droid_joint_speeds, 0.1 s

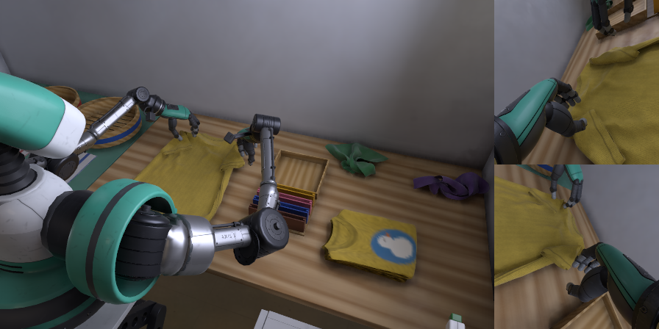R joints 52 31 -33 76 62 -69 -25, 623 -181 903, 3 2 -100, 72 69 4, 34, tips 15 22 124, 21 71 126, 4 71 125, -12 72 122, -27 74 109. L joints 60 6 -22 49 51 -65 -43, 683 67 894, 9 -10 -99, -61 78 -14, 34, tips 15 -22 124, 21 -71 125, 4 -72 125, -13 -72 122, -28 -74 109. Torso joints 272. Base. Camera -257 -536 1680, 71 29 -65, 35 -94 -3

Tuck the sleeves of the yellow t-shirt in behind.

[-0.01, 0.01, 0.00, 0.02, 0.00, 0.00, 0.01, 0.64, 0.000, 0.000, 0.000, 0.000, 0.000, 0.000, 0.000, 0.000, 0.000, 0.000, 0.000, 0.000, 0.000, 0.000, 0.000, -0.04, 0.00, 0.00, -0.01, 0.00, 0.05, -0.04, 0.64, 0.000, 0.000, 0.000, 0.000, 0.000, 0.000, 0.000, 0.000, 0.000, 0.000, 0.000, 0.000, 0.000, 0.000, 0.000, 0.000, 0.000, 0.000, 0.00]
